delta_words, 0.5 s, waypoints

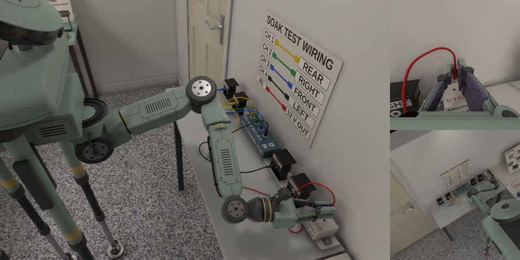R 347 640 405, 100 -1 1, 1 0 -100, 10. Base. Camera 756, 0 66 75, 100 1 0

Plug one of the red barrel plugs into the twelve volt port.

R right 4 down 18 away 2 tipaway 0 close 10
